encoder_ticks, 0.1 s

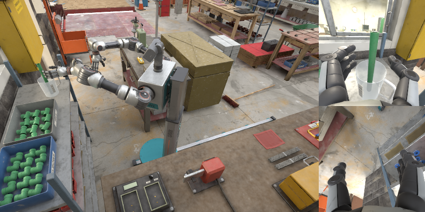R joints 104 20 -90 81 102 -97 -29, 660 -119 301, 0 0 -100, 0 100 0, 126, tips 0 -75 145, 23 74 147, 0 74 147, -23 74 147. L joints 114 12 -123 67 -153 66 15, 880 209 410, 93 36 0, 36 -93 0, 79, tips 0 50 145, 23 -47 147, 0 -47 147, -23 -47 147. Torso joints 703. Base. Camera -298 1070 1143, 22 -71 -67, -95 -32 4
3229,2280,1028,2969,3210,944,1723,126,0,-75,145,23,74,147,0,74,147,-23,74,147,3342,2190,653,2811,303,2793,2216,79,0,50,145,23,-47,147,0,-47,147,-23,-47,147,703,0,0,2048

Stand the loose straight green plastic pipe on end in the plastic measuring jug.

3229,2280,1028,2970,3209,944,1723,126,0,-75,145,23,74,147,0,74,147,-23,74,147,3381,2206,657,2910,318,2862,2229,93,0,57,145,23,-54,147,0,-54,147,-23,-54,147,703,0,0,2048
